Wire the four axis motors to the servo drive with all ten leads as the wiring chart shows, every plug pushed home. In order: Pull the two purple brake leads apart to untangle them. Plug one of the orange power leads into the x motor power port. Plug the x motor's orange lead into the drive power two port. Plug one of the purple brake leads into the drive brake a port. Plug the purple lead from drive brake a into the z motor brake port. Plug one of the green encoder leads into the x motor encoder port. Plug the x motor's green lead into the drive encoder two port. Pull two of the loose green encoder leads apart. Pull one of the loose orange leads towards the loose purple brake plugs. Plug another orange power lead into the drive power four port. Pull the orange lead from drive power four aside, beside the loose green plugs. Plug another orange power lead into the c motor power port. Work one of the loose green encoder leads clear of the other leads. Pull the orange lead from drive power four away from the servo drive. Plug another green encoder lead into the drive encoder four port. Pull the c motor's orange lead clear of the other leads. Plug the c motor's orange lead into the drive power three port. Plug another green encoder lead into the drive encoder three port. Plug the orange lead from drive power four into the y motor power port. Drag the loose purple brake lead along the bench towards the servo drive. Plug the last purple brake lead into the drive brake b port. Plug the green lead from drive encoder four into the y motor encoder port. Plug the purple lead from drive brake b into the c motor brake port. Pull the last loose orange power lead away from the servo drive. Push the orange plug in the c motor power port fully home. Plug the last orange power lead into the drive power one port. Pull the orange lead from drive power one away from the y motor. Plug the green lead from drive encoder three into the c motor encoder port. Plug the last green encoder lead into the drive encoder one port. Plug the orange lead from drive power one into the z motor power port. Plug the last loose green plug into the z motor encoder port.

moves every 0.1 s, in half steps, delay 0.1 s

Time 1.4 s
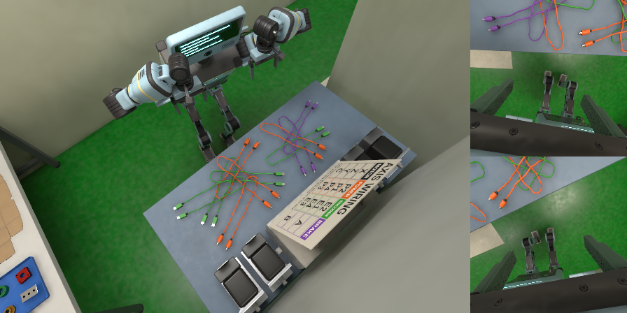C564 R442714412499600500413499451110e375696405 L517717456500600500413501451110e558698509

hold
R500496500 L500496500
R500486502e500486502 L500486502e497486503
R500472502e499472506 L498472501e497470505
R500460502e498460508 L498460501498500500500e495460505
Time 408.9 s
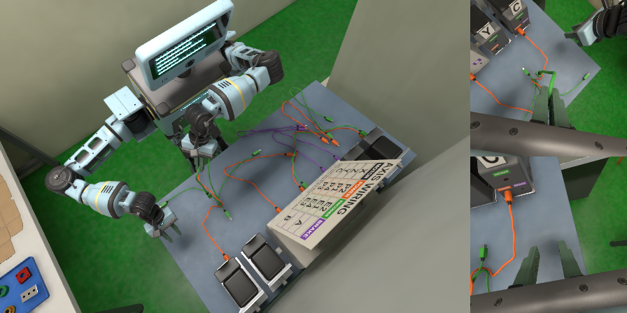C564 R424763290532587462424500435031e331711331 L453714341487590459405500531004e517669416

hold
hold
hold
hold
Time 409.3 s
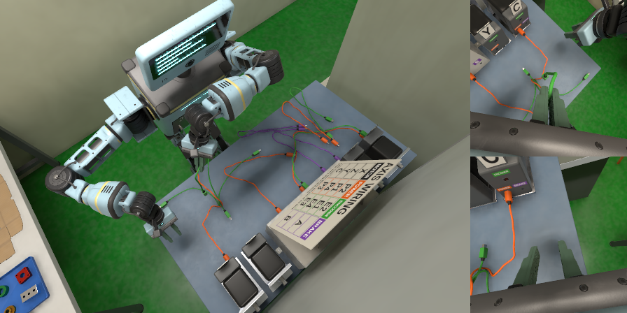C564 R424763290532587462424500435031e331711331 L453714341487590459405500531004e517669416

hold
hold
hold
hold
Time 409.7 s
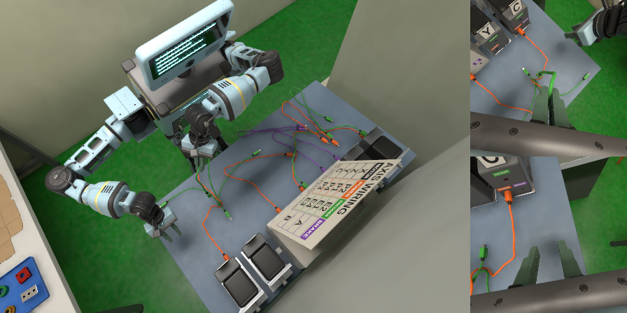C564 R424763290532587462424500435031e331711331 L453714341487590459405500531004e517669416

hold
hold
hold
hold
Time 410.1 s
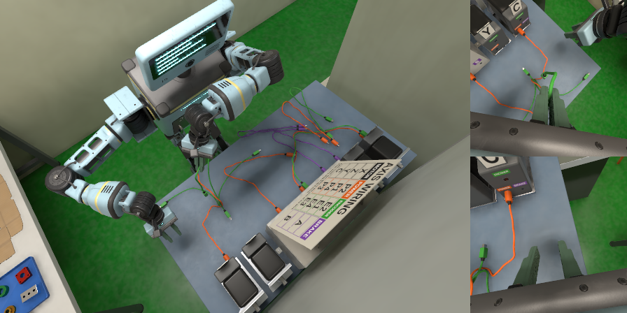C564 R424763290532587462424500435031e331711331 L453714341487590459405500531004e517669416

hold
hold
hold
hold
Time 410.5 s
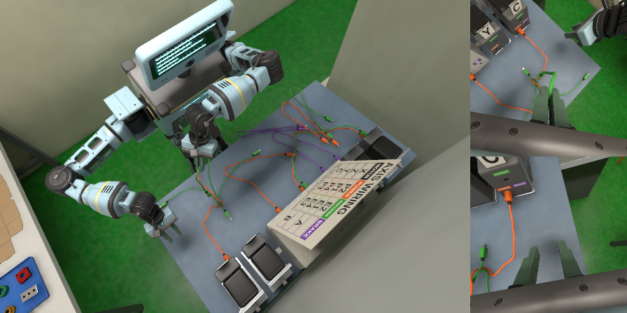C564 R424763290532587462424500435031e331711331 L453714341487590459405500531004e517669416

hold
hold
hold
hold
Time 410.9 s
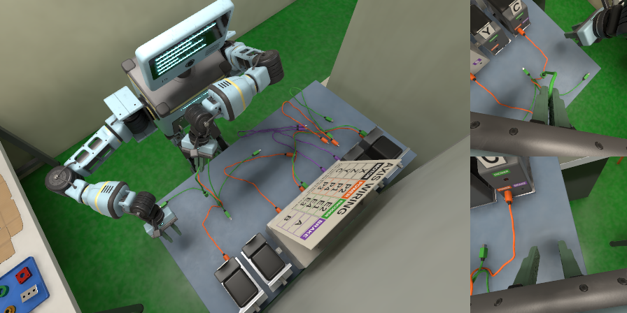C564 R424763290532587462424500435031e331711331 L453714341487590459405500531004e517669416

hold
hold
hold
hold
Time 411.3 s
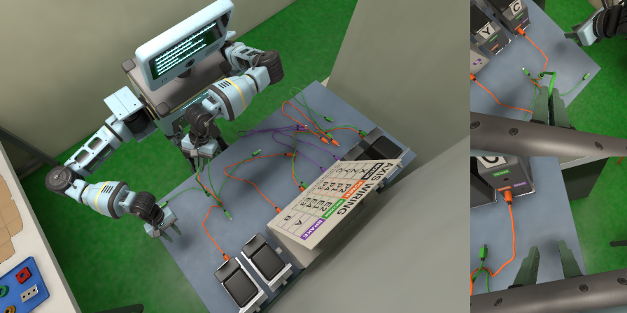C564 R424763290532587462424500435031e331711331 L453714341487590459405500531004e517669416

L506504499502494499500
L516510502504486499500
L530518505509474498500
L541524508513464497500
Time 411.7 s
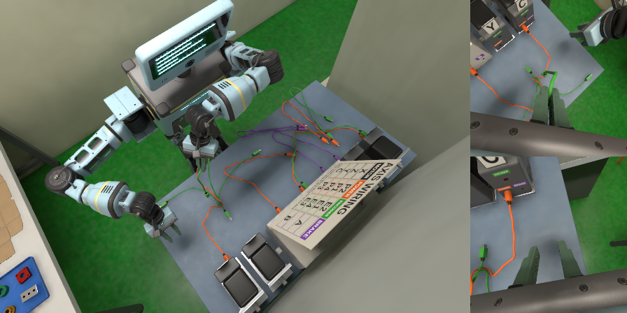C564 R423763290532587462424500435031e331711331 L457717342492592461402500520004e517669417

L545528509515458498500
L547530510515456499500e498494501
L547528510514456501500e500496502
L549528510516456502500e500502498
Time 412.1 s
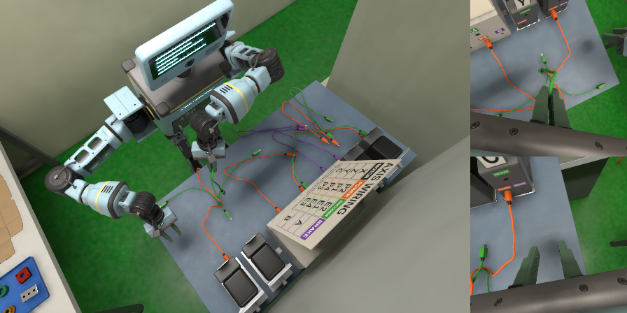C564 R423762290532587462424500435031e331710331 L467723344504596471401500487004e517668417

L547532510516458504500e505508497
L544532507514460503500
L542534504514462503500
L539536501511466505500
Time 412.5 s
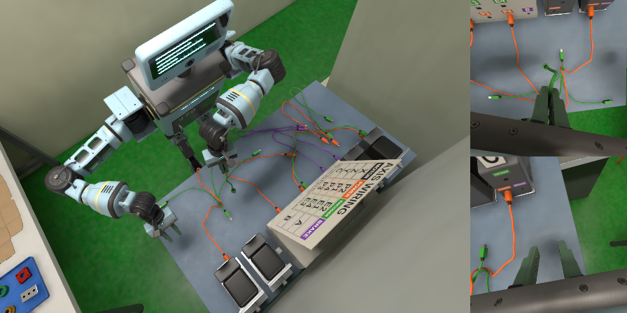C564 R424763290532587462424500435031e331710331 L476729345508598482408501461004e518670417

L535536498511468507500
L533536498509470506500
L527530498507476504500
L521522499505482503500
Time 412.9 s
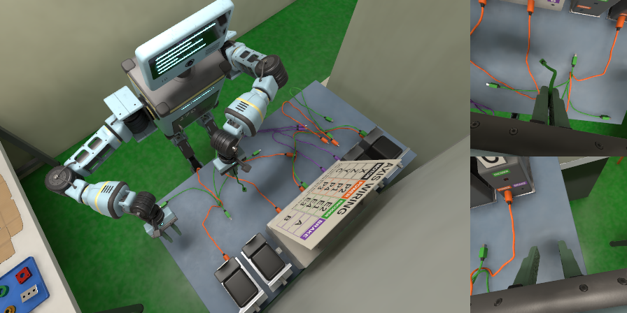C564 R424763290532587462424500435031e331710331 L483737345507599491420500440004e520675415

L510514500
L501514502
L494524509500500500500e500502498
L490536514e504504501
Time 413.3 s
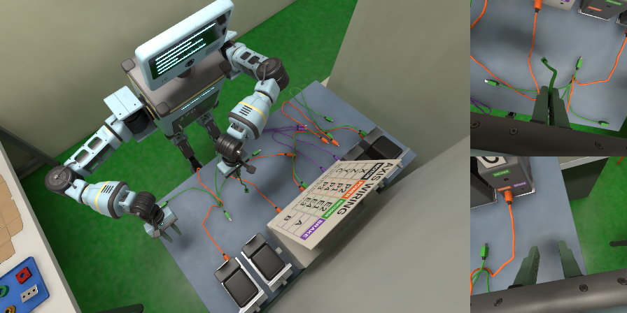C564 R424762290532587462424500435031e331710331 L485742346506600494423501436004e522677415

L489544518e510510502
L488548522e509514498
L484548523e508512500
L482550524e506512499
